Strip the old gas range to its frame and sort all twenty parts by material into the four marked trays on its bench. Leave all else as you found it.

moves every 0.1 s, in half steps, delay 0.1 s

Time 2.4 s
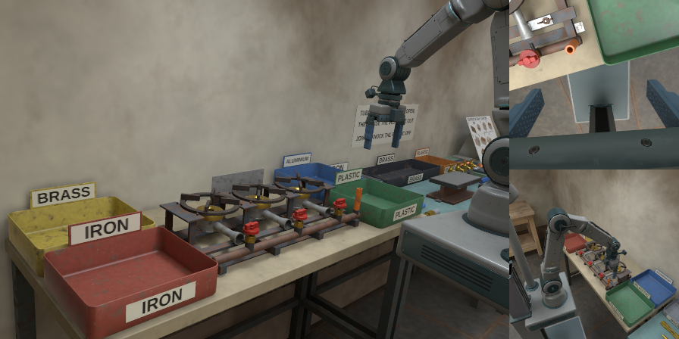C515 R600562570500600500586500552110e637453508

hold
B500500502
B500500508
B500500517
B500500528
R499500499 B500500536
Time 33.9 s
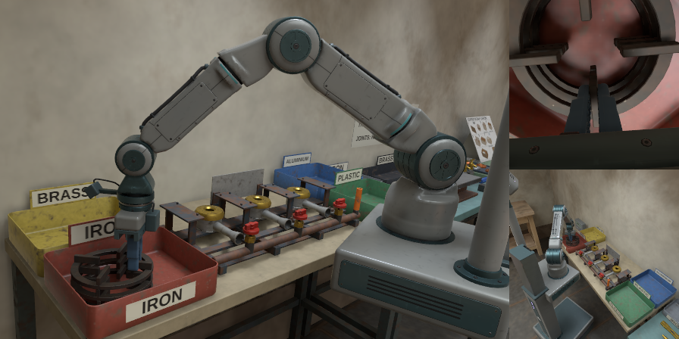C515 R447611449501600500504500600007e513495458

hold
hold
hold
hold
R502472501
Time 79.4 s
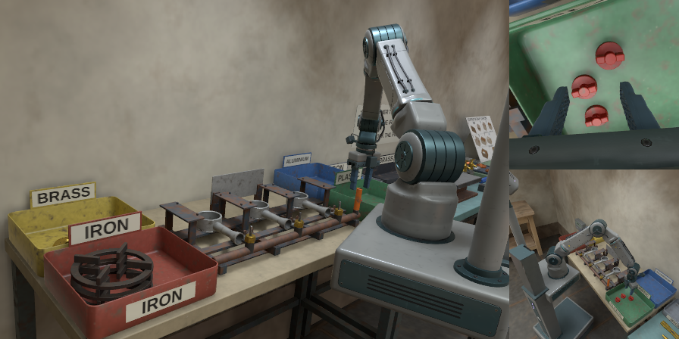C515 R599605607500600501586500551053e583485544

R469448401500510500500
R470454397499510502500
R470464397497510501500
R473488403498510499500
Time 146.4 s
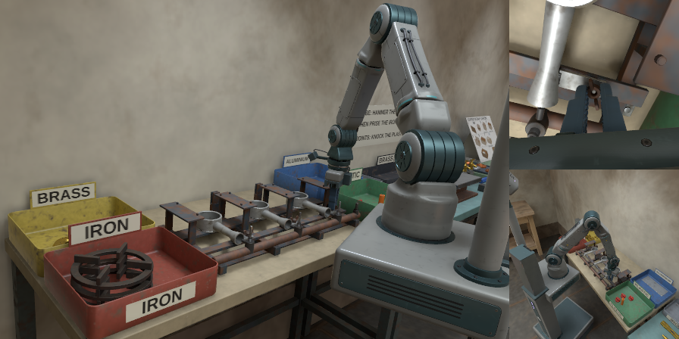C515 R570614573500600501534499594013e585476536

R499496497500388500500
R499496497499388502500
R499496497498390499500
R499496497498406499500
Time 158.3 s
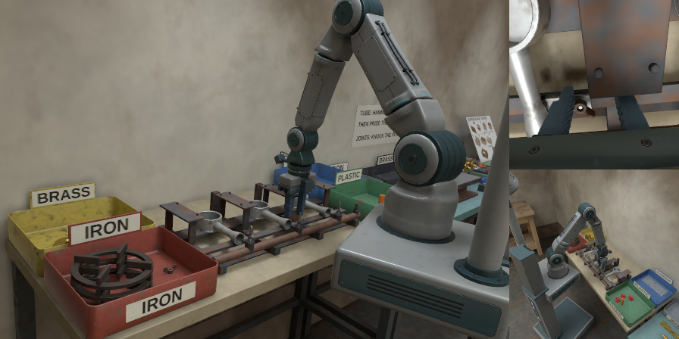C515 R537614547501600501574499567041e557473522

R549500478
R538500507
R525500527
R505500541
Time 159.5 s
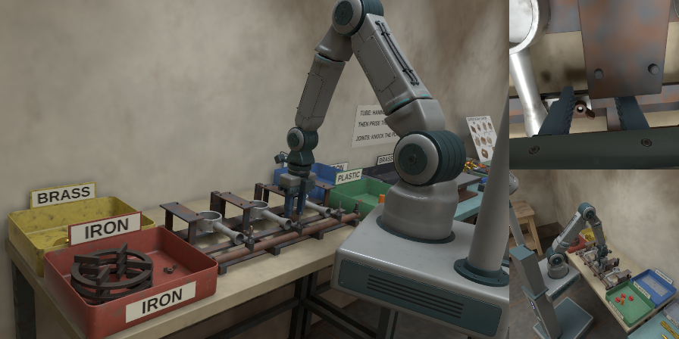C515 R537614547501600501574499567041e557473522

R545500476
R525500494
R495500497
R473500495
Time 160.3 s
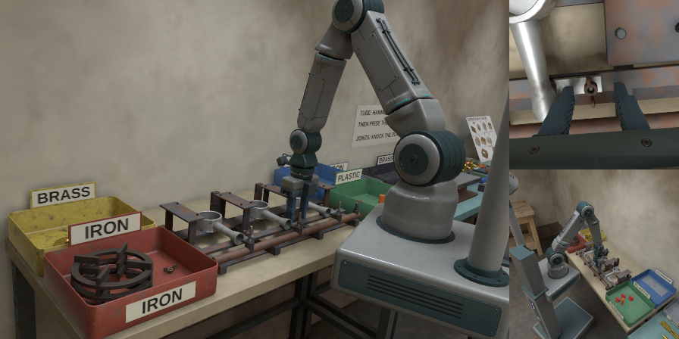C515 R538614542500600500574499567042e556472520

hold
hold
R500500500500498500460
R500500500500498500460
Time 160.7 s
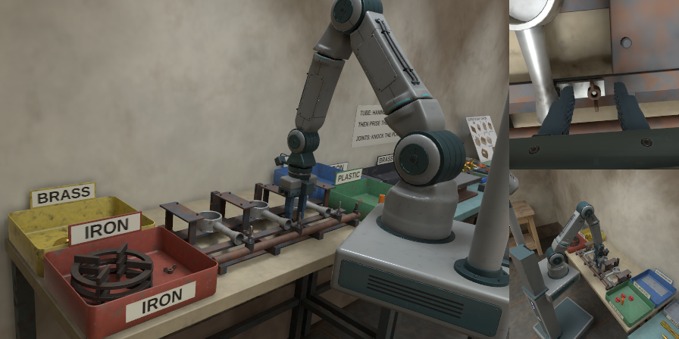C515 R537614542500600500574499567042e556472520

R500500500500500500474
hold
R500500500500494500500
R500498500500456500500
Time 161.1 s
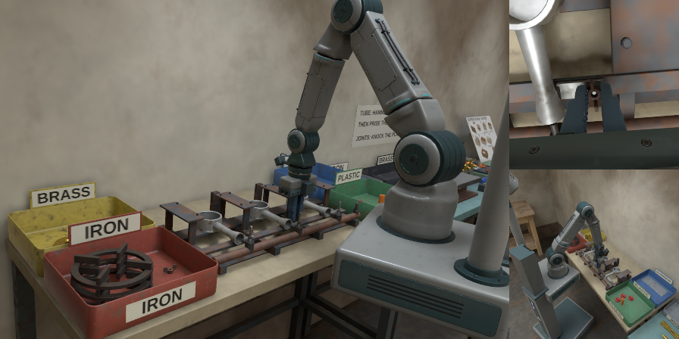C515 R537614542500600500573499568013e556472520

R500498500500416500500
R500498500500392500500
R500498500498388499500
R501496498498388499500e538502526
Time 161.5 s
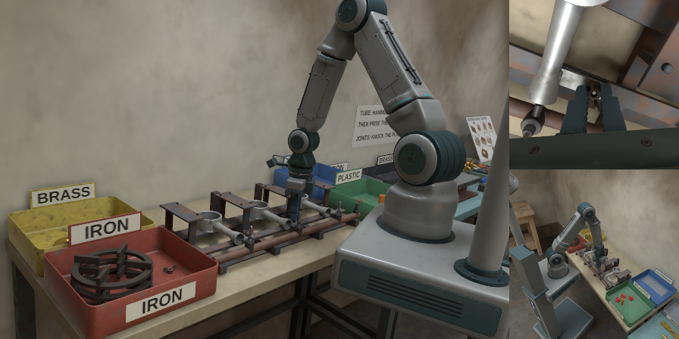C515 R537614542500600501524500597013e559472522

R501496498500388500500
R501496498500388500500
R501496498498392499500
R501494498498406499500
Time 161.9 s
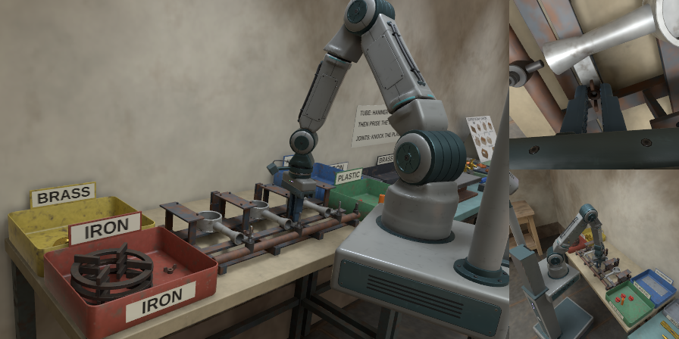C515 R537614542500600500448499586013e566473527

R500494500500428500500
R500490500500460500500
R500492500500484500500
R500494500
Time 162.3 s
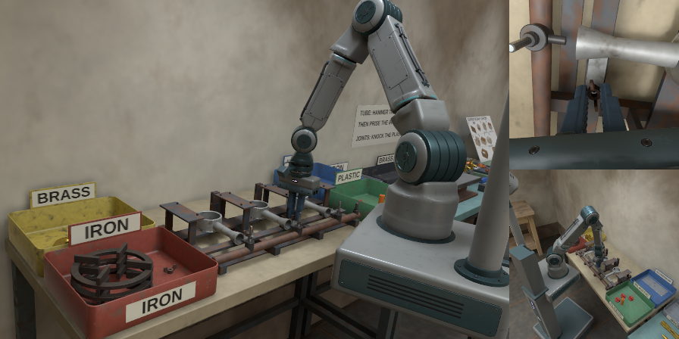C515 R537613542500600500417500556013e571474530

hold
hold
hold
R498476496500504500500
R493456489500508500500
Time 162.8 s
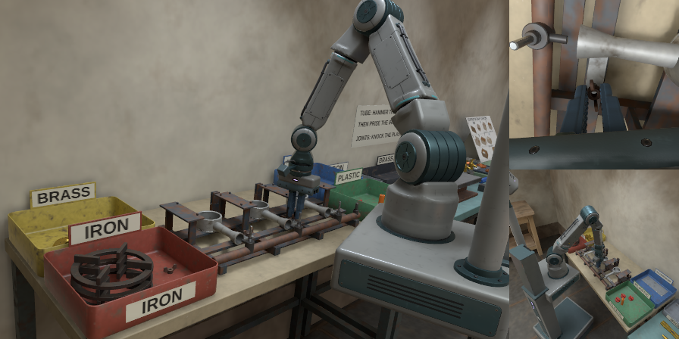C515 R537612542500600500417500556013e572473530

R473448467500516500500
R450460444500522500500
R431474425500526500500
R427484416500526500500
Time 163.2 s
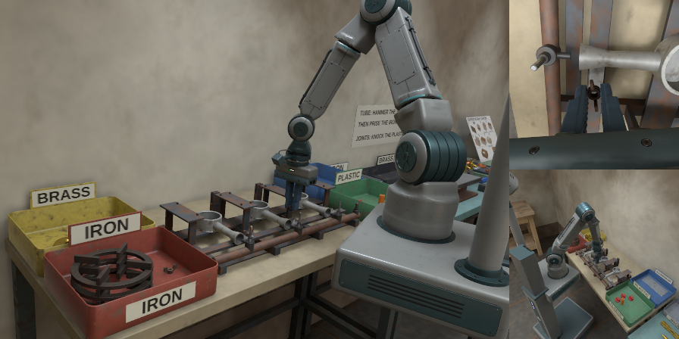C515 R532603536500600500423499564013e573467523

R427490416500526500500
R427496416499524502500
R426498414499524502500
R426498414499524502500
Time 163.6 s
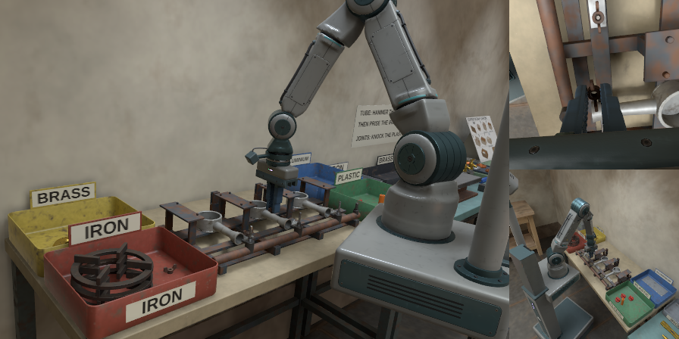C515 R517601519500600501436499577013e561466513

R425498416500524500500
R426498414500524500500
R426498414500522500500
R426498414499522502500e451516461
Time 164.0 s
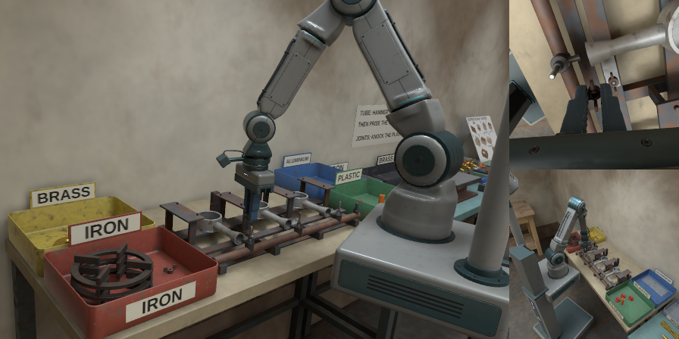C515 R502601502500600501449500586013e549467503

R426498414499524502500e453520462
R425498416499524502500
R425498416500524500500
R426500414500524500500
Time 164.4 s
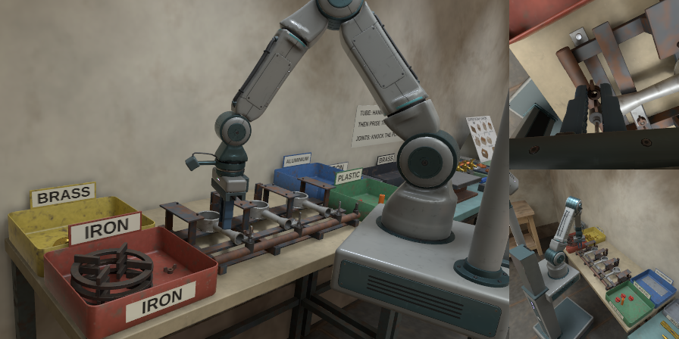C515 R487600484500600500464500593013e539471495

R427508416500526500500
R432522420499526502500
R442550434499522502500
R457576452499518502500
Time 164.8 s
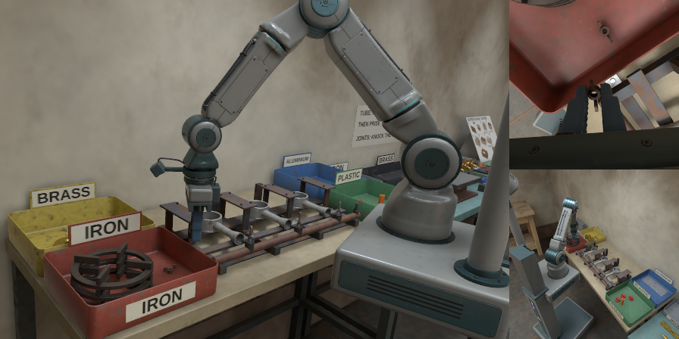C515 R473602467500600500482500598013e528477485

R476592471500514500500
R487590487
R497566498501504503500
R500536500501502503515
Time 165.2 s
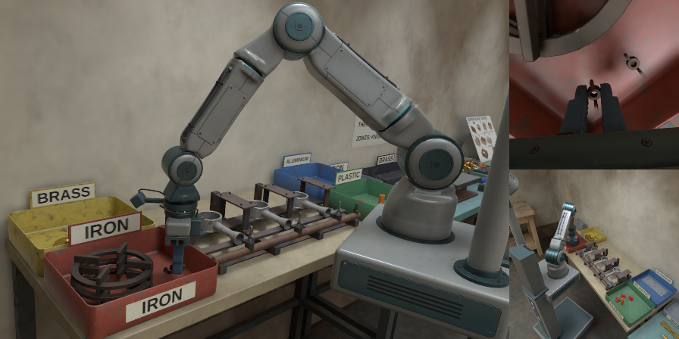C515 R466619460501600500492500600013e516490478

R502512501
hold
hold
hold
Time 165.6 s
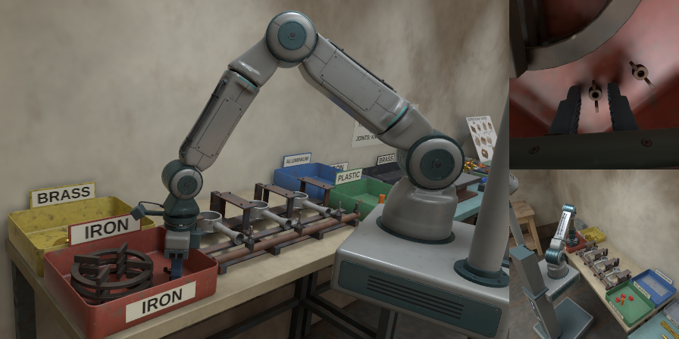C515 R466624460500600500493499600028e514493477

hold
R500472500
R503442502500502500500
R510412511500510500500
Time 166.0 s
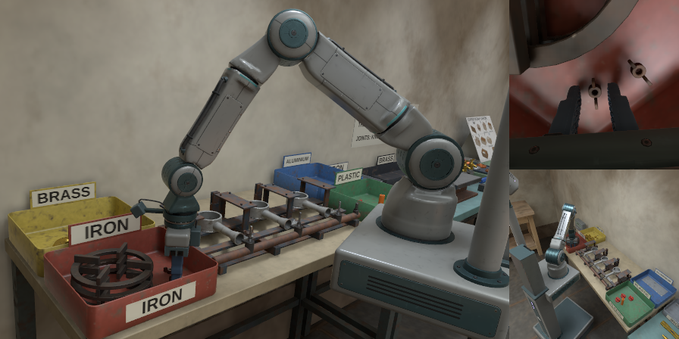C515 R466621460500600500493499600028e515492477

R521406523500518500500
R538418545498526499500
R557442561498532499514
R569472575500536500500
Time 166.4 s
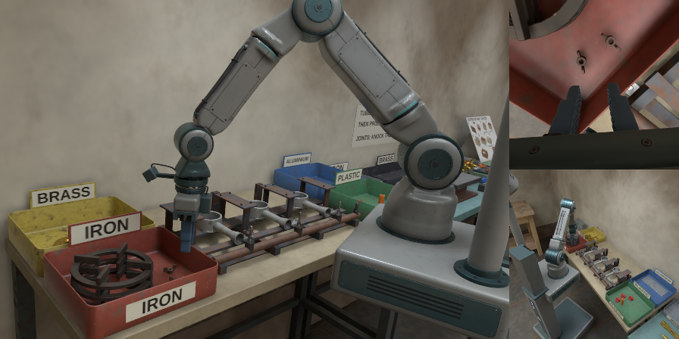C515 R472604466500600500507500600028e526479480

R573494580500536500500
R575506584501536498500
R576508587501538498500
R575508584500538500500
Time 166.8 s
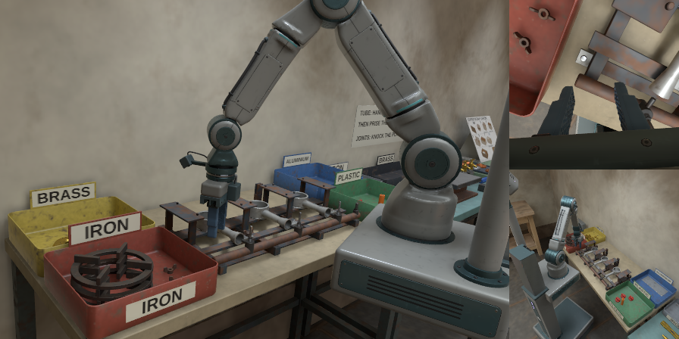C515 R487602483500600501532499595042e535471485

R576508582500538500500
R575510584500536500500
R574512583500536500500
R570516578500538500500
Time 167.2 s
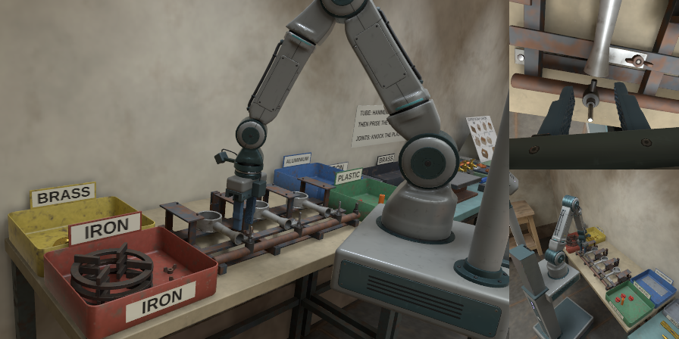C515 R502604500500600500555500583042e542468492

R562520567500536500500
R541534544501526498500
R521546523501516498500
R505542508
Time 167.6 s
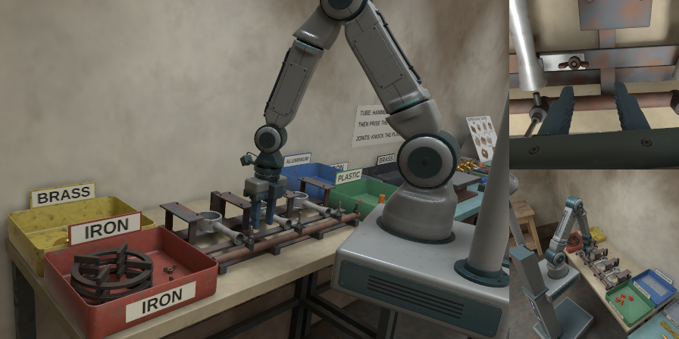C515 R513610511500600500572500569042e545468499

R501528503500502500500
hold
hold
hold
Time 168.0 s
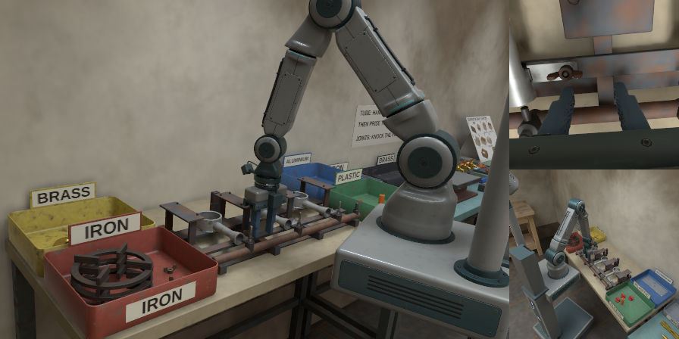C515 R513615512500600500574500568042e540472501

hold
R504500517
R506500532
R501500533
R493500524
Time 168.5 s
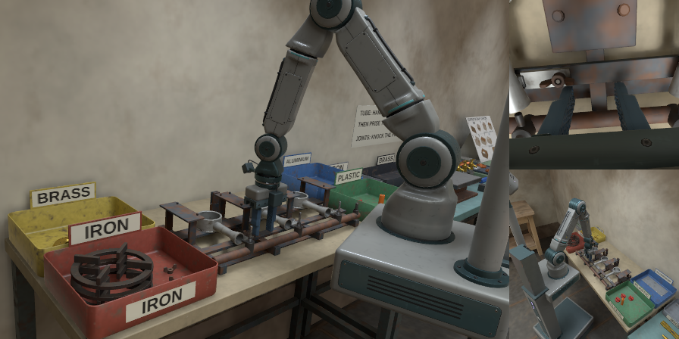C515 R514615516500600500573500568042e541473503

R485500517
R479500522
R478500524e499506516
R480500521
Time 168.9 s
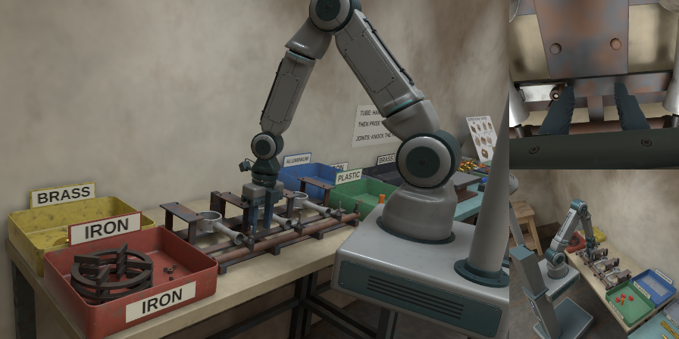C515 R511615519501600500573500568042e541474506

R474500508
R465500495
R467500477
R481500465
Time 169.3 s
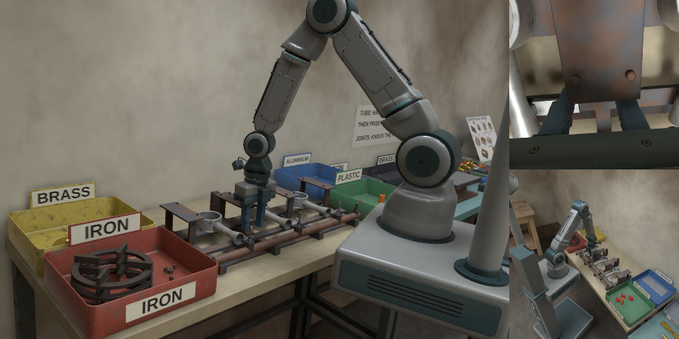C515 R506615520501600500573499568042e540475507

R508500453
R532500452
R546500467
R546500493
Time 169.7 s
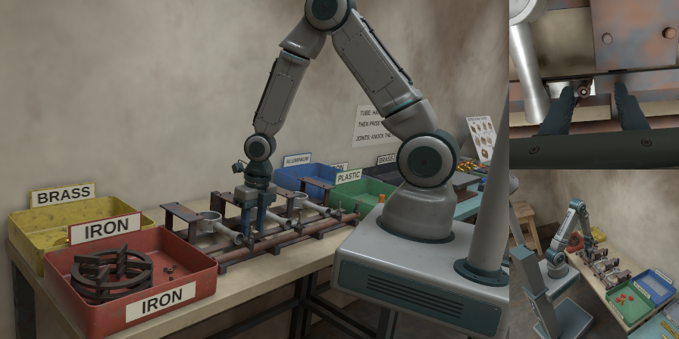C515 R508615512500600501574499568042e538474502

R532498520
R518500535
R493500545
R470500549
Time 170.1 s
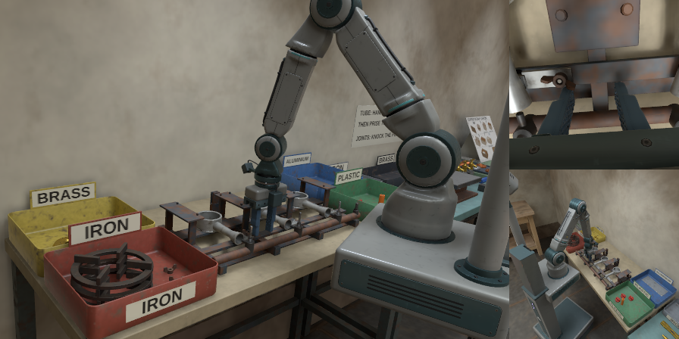C515 R513615516500600500573500568042e541473504

R456500534
R454500509
R468500480
R480498464
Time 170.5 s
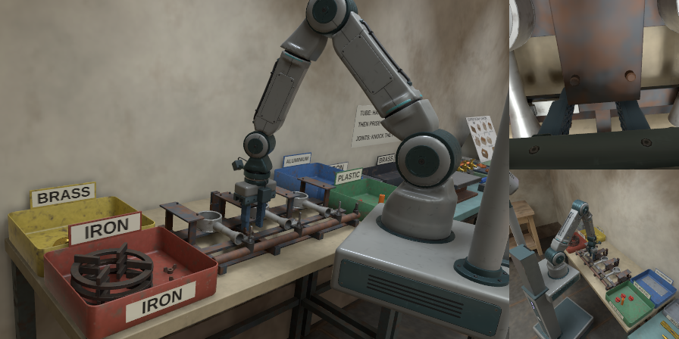C515 R506615520501600500573500568042e540475507

R507500455
R532500452
R548500468
R546500493
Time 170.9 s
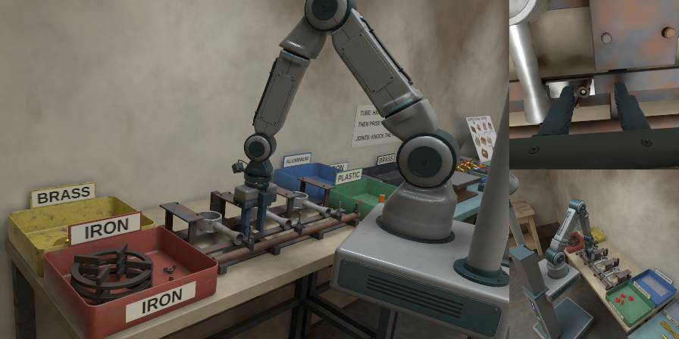C515 R508615512500600500574499568042e538474502

R532500520
R518500535
R493500545
R470500549
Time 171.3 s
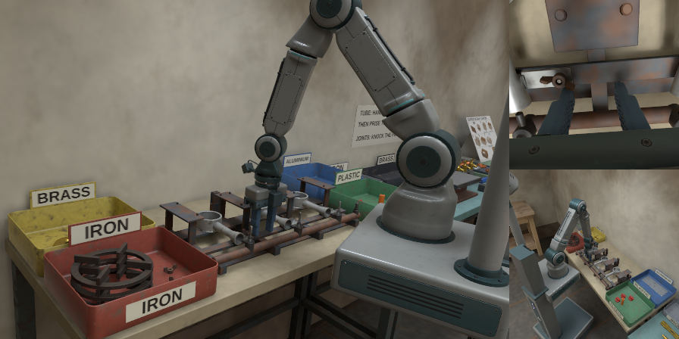C515 R513615516500600500573500568042e541473504

R454500533
R454500509
R468500480
R481498465
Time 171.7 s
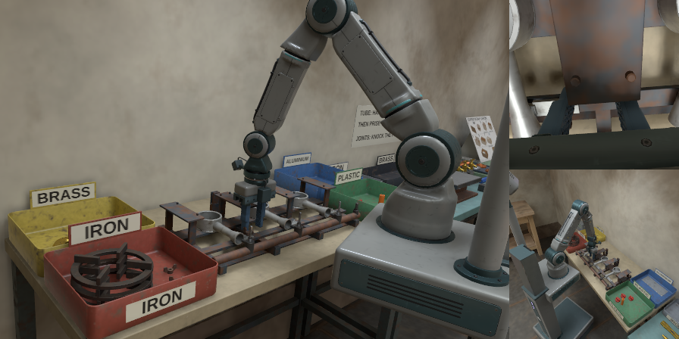C515 R506615520501600500573500568042e539475507

R508498453
R532498452
R546500467
R545500492
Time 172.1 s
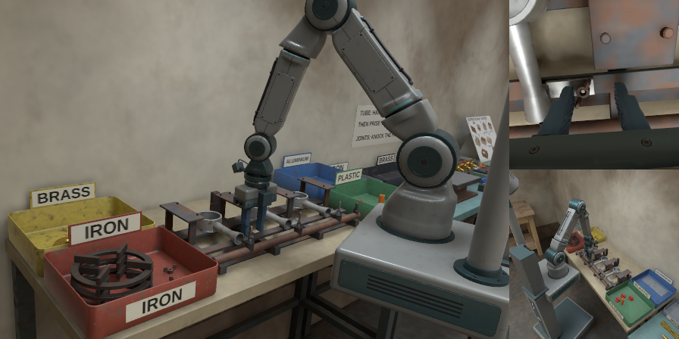C515 R508614512500600501574499568042e538474502

R532500520
R518500535
R493500545
R470500549
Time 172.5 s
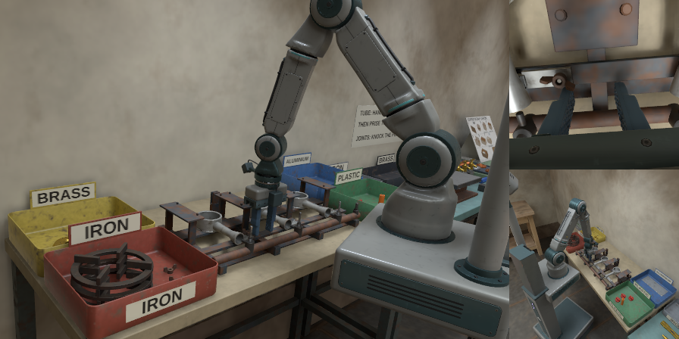C515 R513614516500600500573500568042e541472504

R454500533
R456500510
R468500480
R481500465
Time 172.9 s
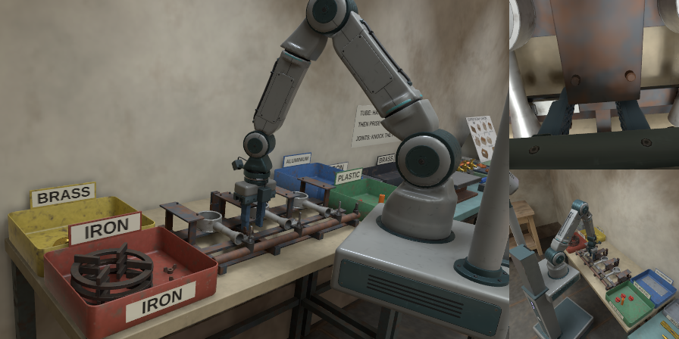C515 R506614520501600500573500568042e539475507

R505500454
R532500452
R544498466
R538500488
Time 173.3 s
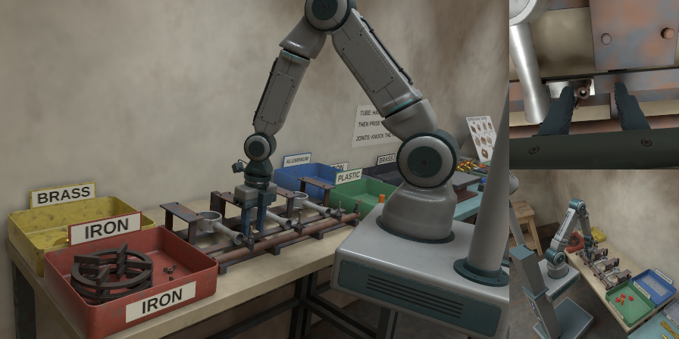C515 R508615512500600500573499568042e538474502

R510500499
R484500495
R464500497
R457500504
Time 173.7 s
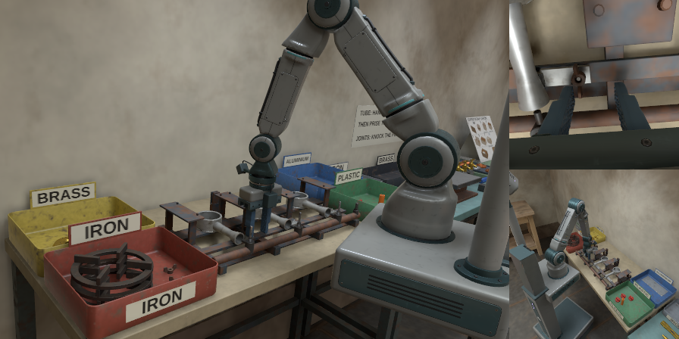C515 R509614511500600500573500568042e538473501

R471500508
hold
hold
hold
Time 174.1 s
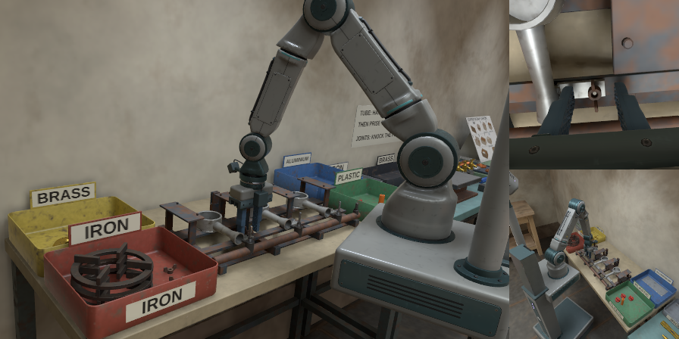C515 R504614512500600500573499568042e537474501

hold
R500500500500500500460
R500500500500500500460
R500500500500500500470
hold
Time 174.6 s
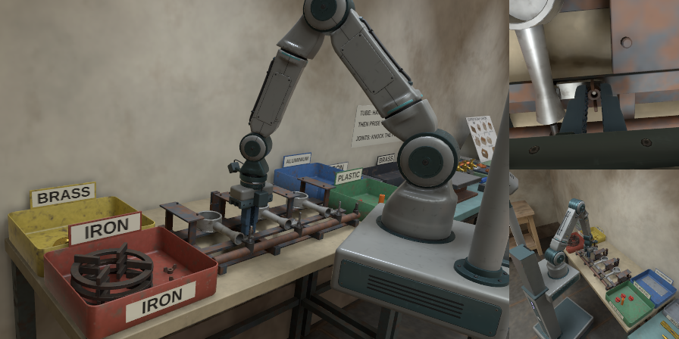C515 R504614512500600500574499568013e537474501

R498500499500476500500
R498498499500432500500e515502526
R500498500500396500500
R500498500500382500500
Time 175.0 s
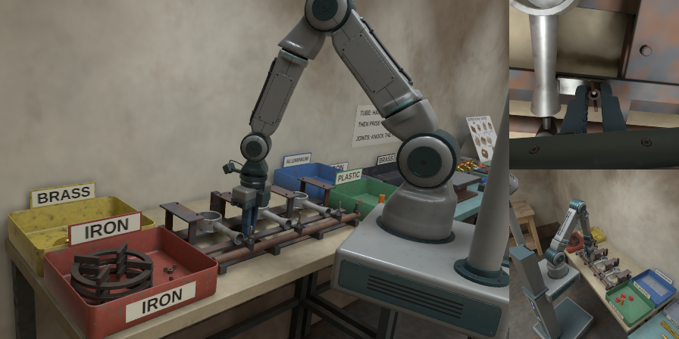C515 R504614512500600500551500586013e538474503

R500498500500382500500
R500496500501382498500
R501496498501382498500
R501496498499382497500
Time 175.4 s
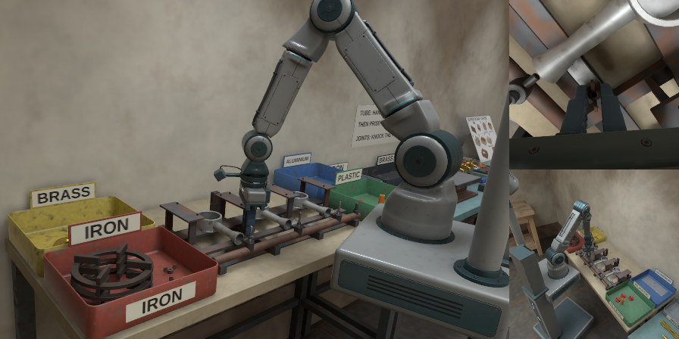C515 R504614512500600500470499595013e542475510

R501496498498394499500
R501494498500414500500
R501492498500442500500
R500492500500472500500
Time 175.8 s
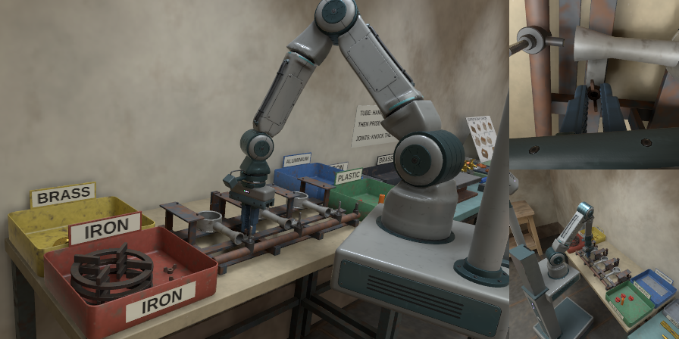C515 R504613512499600500417499555013e546477518

R500494500
R500496500
hold
hold
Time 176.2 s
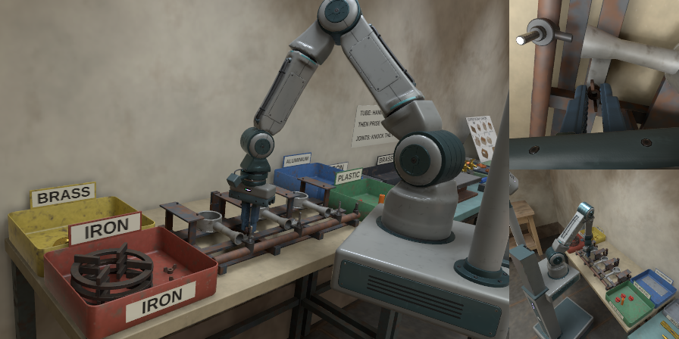C515 R504612512499600500413499549013e547477519

R498474499500504500500
R491448495500508500500
R473434483500518500500
R453442469500530500500
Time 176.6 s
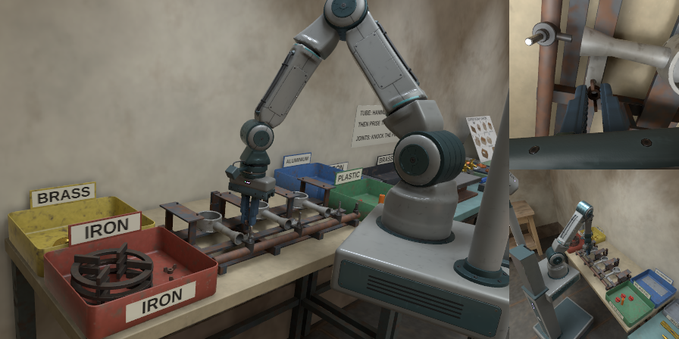C515 R503606511499600500415499552013e550474518

R435456457498536499500
R424470451500538500500e466504475
R419480448500538500500e455514474
R418488447500538500500
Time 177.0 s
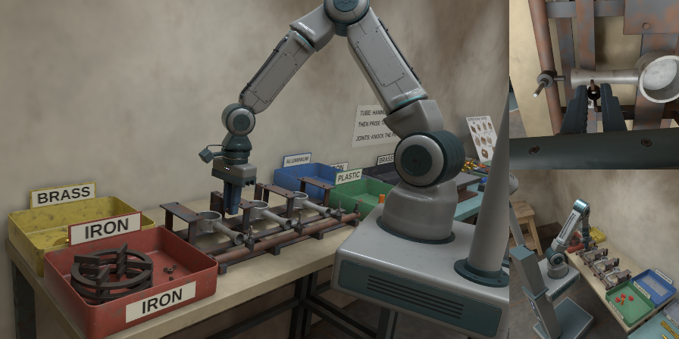C515 R490597502500600500431500572013e548472512

R416492446499538502500
R416496446499538502500
R417502449502538501500
R419510448502538501500
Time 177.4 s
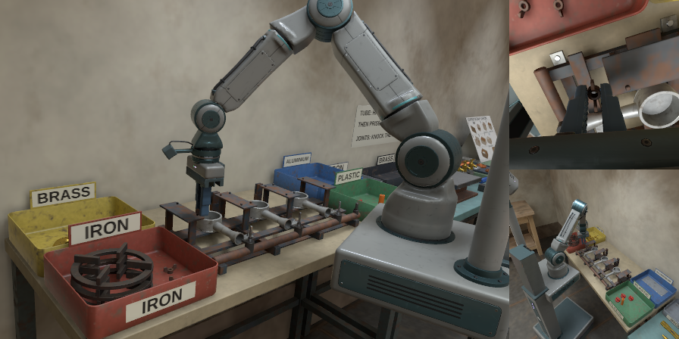C515 R473596491500600500452500588013e537476505

R421526449501536503500
R428544453499536502500
R440570463499532502500
R454588472500526500500
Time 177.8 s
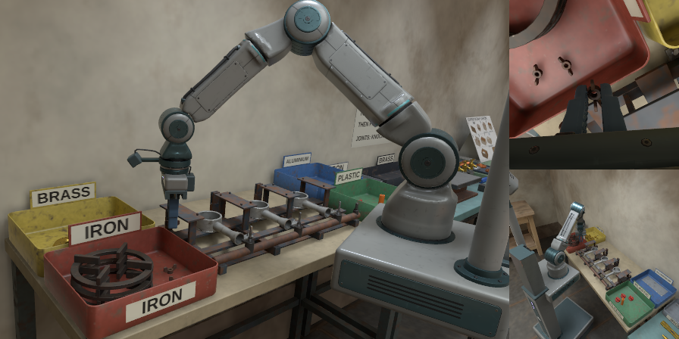C515 R457602482500600500477500597013e524485497

R473596483502518501500
R486590492502512501500
R497564498
R500536500499502502515
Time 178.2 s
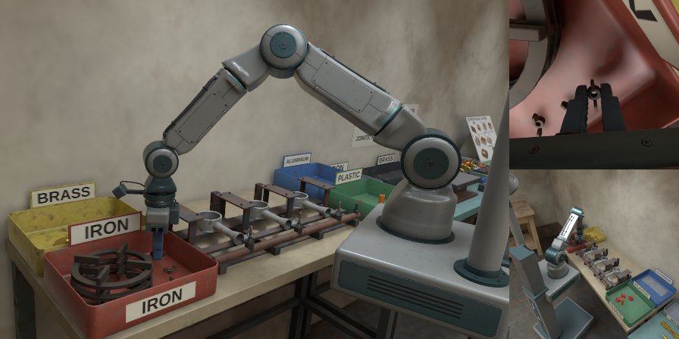C515 R452621478501600501489499599013e513498493

R502512501
R502504501
hold
hold
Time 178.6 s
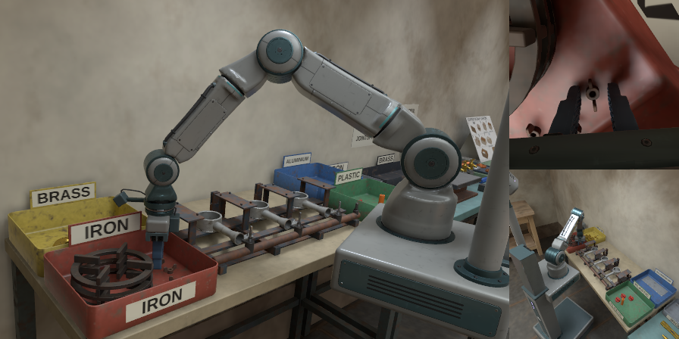C515 R452624478500600500489500599028e512501492

hold
R500472500
R502444501500502500500
R504416505500506500500
